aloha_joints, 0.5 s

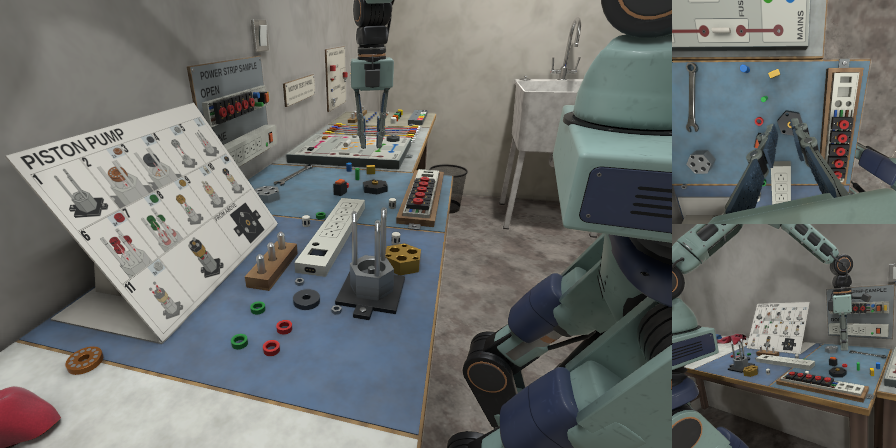R joints 24 48 -18 88 18 46 19, 480 -338 123, 1 -1 -100, -93 -37 0, 26. Torso joints 362. Base. Camera 158 589 368, 37 -82 -44, -92 -40 -3
[0.428, 0.839, -0.314, 1.534, 0.313, 0.805, 0.333, 0.19, 0.362, 0.000, 0.000, 0.000]

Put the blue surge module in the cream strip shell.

[0.496, 1.087, -0.296, 1.067, 0.274, 0.917, 0.272, 0.19, 0.362, 0.000, 0.000, 0.000]
